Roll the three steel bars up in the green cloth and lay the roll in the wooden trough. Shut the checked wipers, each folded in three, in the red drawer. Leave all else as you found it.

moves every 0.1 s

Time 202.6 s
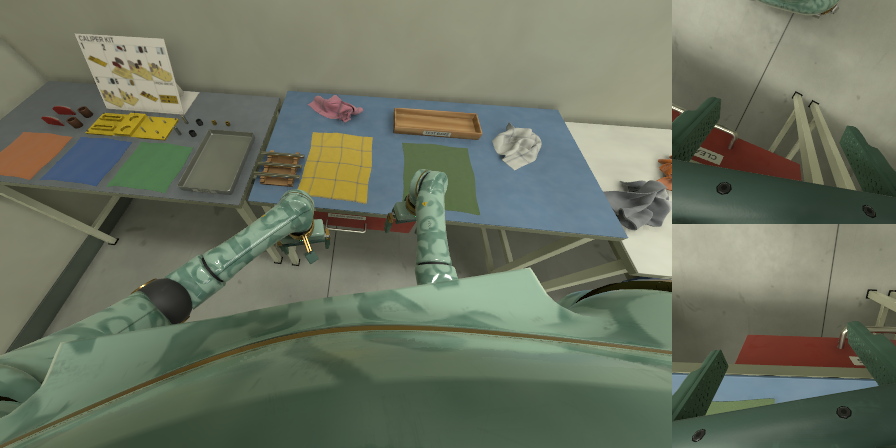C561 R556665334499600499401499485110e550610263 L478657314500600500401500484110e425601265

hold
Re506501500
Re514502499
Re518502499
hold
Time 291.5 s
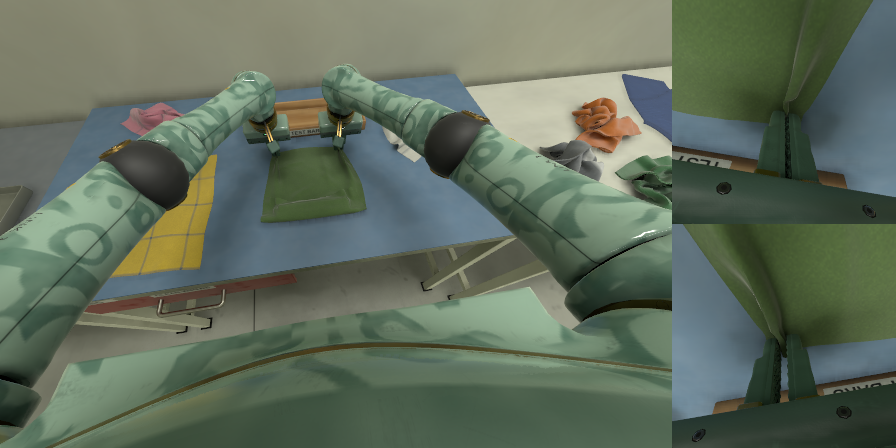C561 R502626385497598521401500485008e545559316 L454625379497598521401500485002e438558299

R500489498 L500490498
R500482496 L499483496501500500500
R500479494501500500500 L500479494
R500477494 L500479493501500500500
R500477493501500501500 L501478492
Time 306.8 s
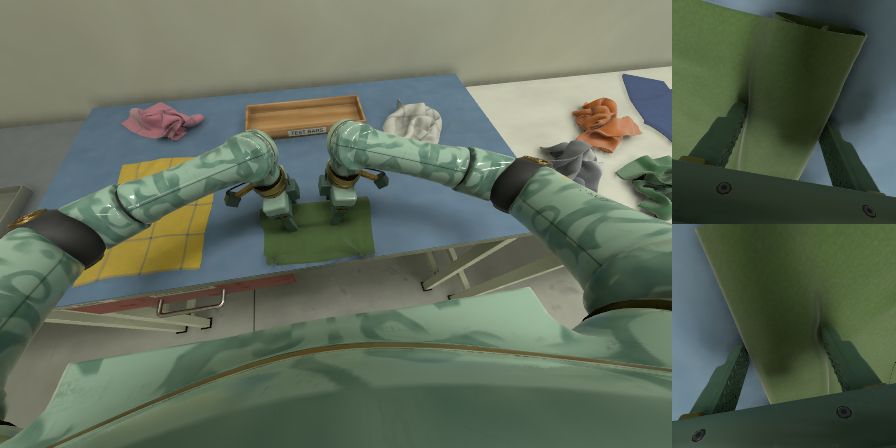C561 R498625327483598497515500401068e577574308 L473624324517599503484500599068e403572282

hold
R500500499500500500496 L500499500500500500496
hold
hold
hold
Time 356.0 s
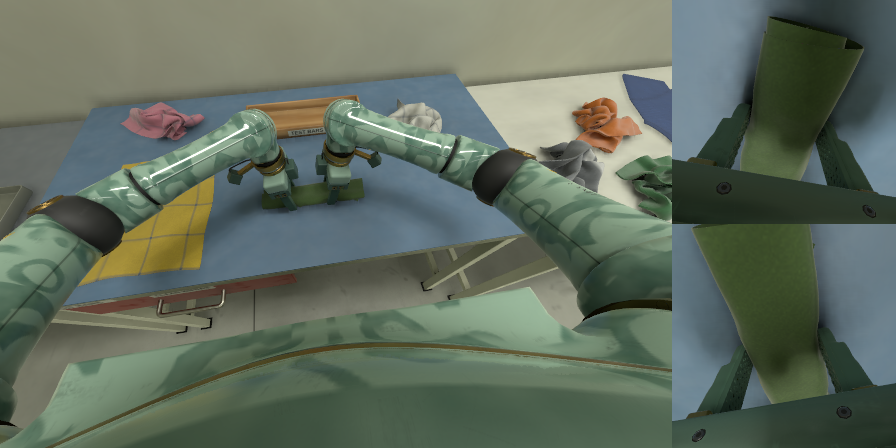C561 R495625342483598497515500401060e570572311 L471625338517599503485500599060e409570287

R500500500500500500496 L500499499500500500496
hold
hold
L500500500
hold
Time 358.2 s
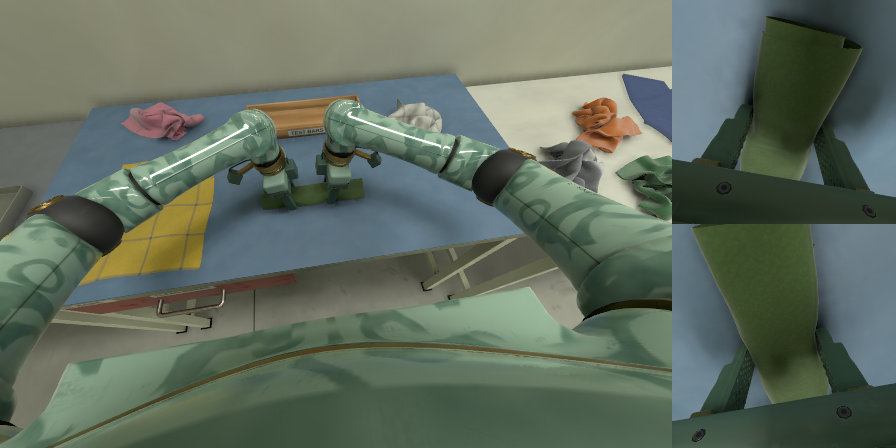C561 R495625342483598497515500401056e570572311 L471625338517599502485500599056e409570287

hold
hold
hold
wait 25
R501499499501500500496 L500499500500500500496
hold
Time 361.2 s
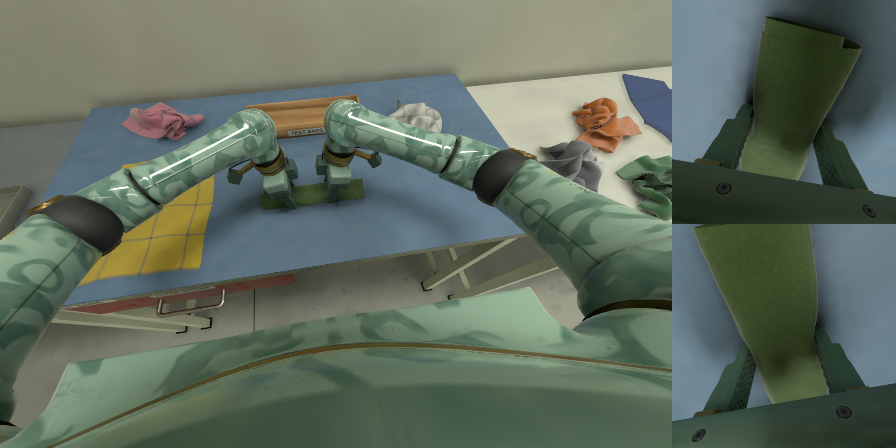C561 R496625342483599498515500401052e570572311 L471625338517599502485500599052e409570287

R500500500500500500500
L500500499
hold
hold
hold
hold
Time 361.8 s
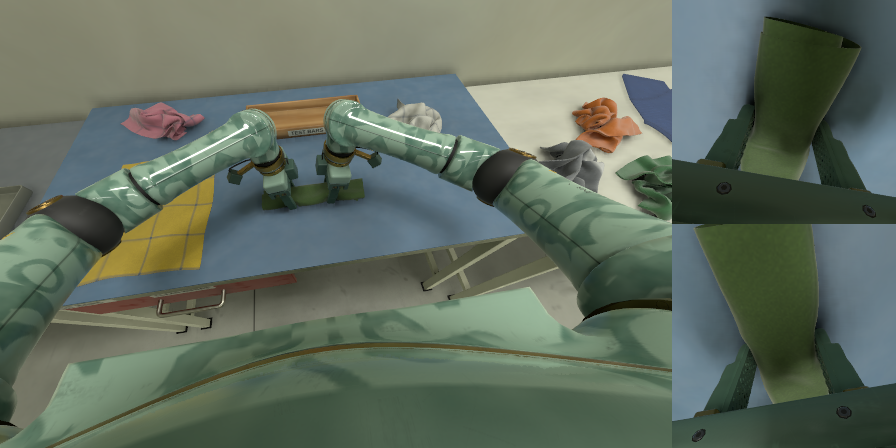C561 R496625342483599497515500401052e570572311 L471625338517599502485500599052e409570287

hold
hold
hold
hold
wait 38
R500499499500500500496 L500500500500500500496
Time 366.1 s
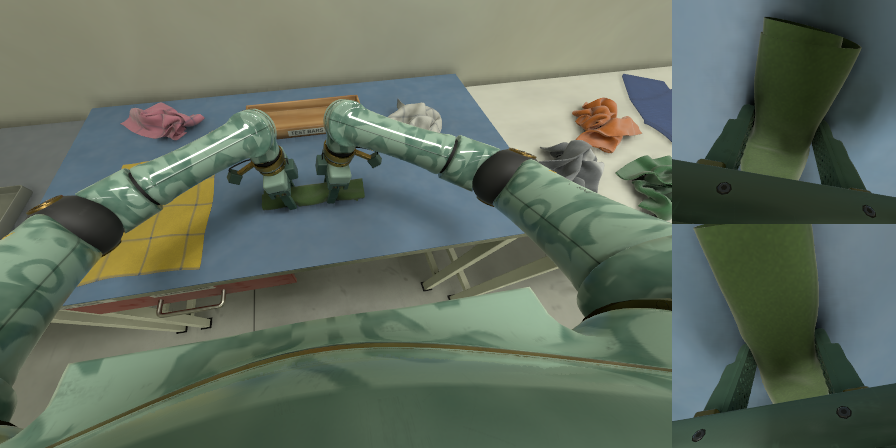C561 R496625342483599497515500401052e570572311 L471625338517599502485500599052e409570287

hold
hold
hold
R500500500500500500494 L500499499500500500494
hold
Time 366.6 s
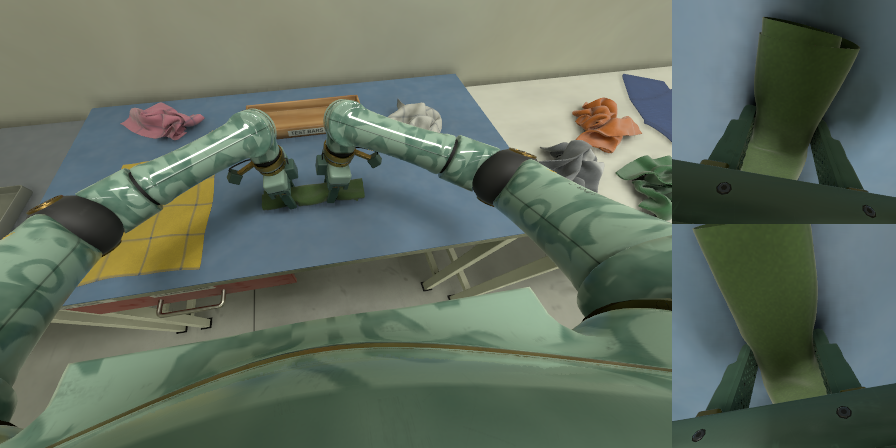C561 R495625342483599497515500401049e570572311 L471625338517599503484500599049e409570287

hold
hold
R500499500500500500492 L500499499500500500492
hold
hold
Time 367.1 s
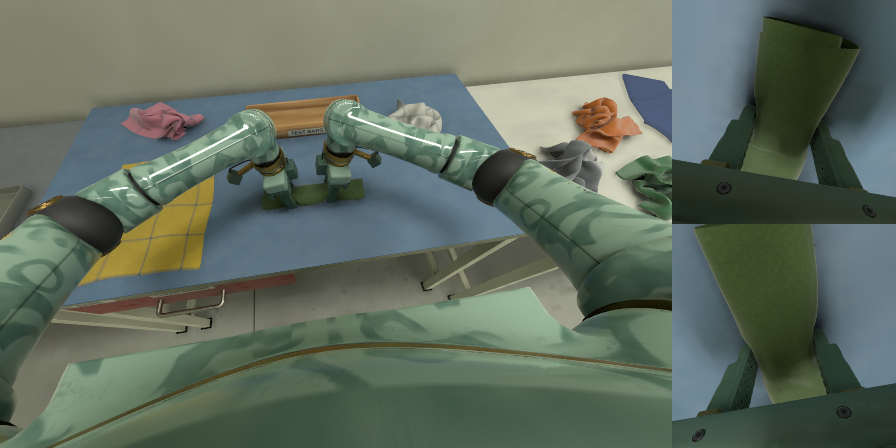C561 R495625342483598497515500401049e570572311 L471625338517599503484500599049e409570286

hold
hold
hold
R500498499 L500498499
R500497499 L500497499
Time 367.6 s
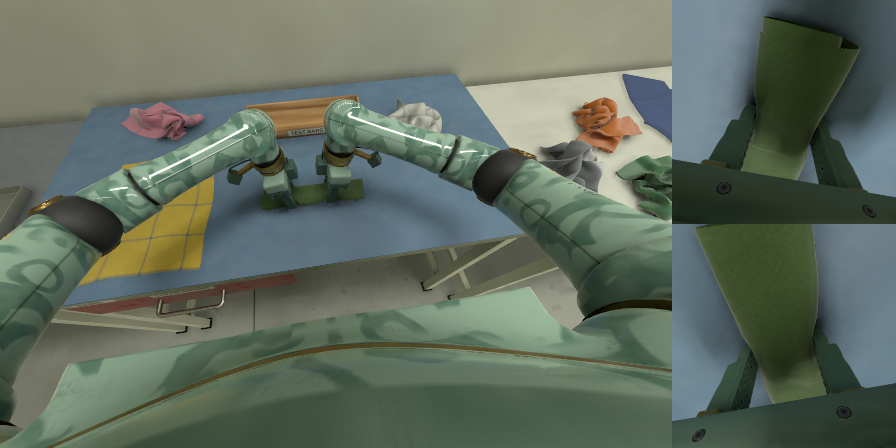C561 R495625341483599497515500401049e570572310 L471625338517599503484500599049e409570286

R500496500 L500496499
R500495500 L500495499
R500495499 L500494499
R501496499500500500493 L500496499500501500493
R500497499 L500497500
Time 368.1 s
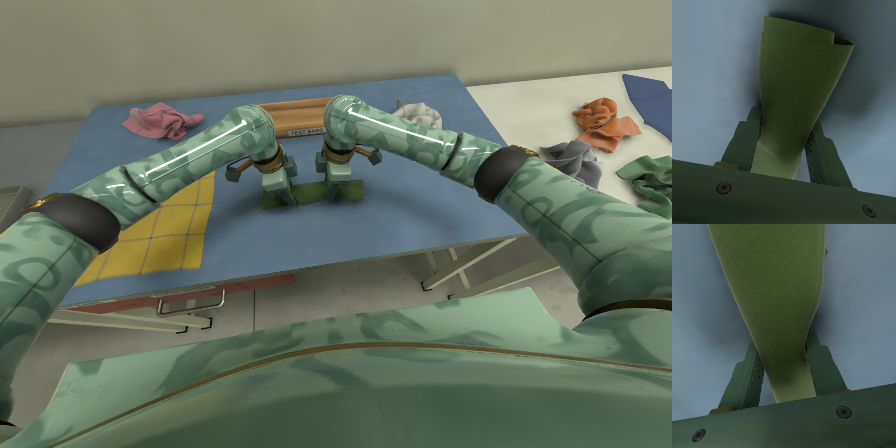C561 R496623342483598497515500401037e570571311 L471623338517599503484500599037e409569287

R500496499500500500493 L501496500500500500493
R500495499 L500495499
R500497499500500500493 L500496499500500500493
R500497500 L500496500
R501497499500500500493 L500496500500500500493
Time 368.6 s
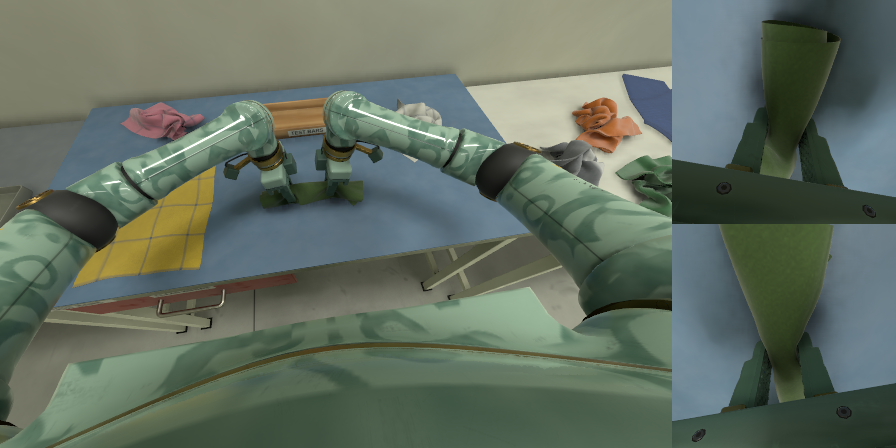C561 R495621342483598497516500401024e570570312 L471621338517599503484500599028e408568287

R500496499 L500497500500500500493
R500497500500500500493 L500497499500500500493
R500497500 L500497499
L500498499500500500493
R501497499
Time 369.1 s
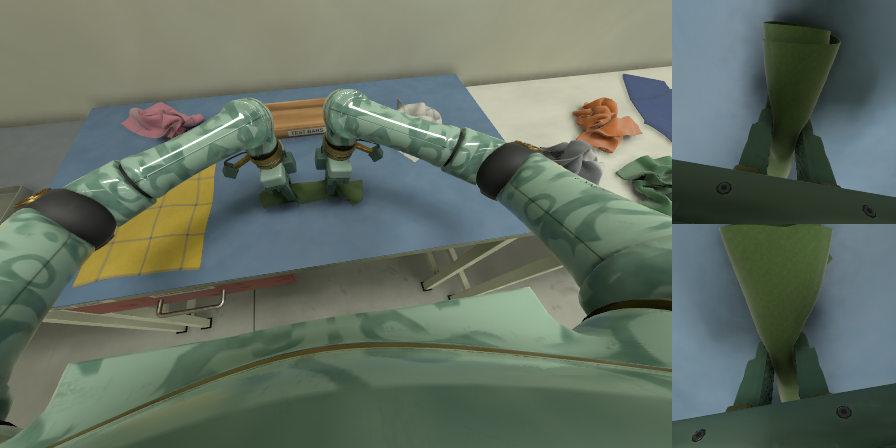C561 R495620341483598497516500401019e570569312 L471620338517598502484500599020e408567287

R500497499500501500493 L500498499
R500497500
L500498499500500500493
hold
hold
R500496501 L500496501501500500500
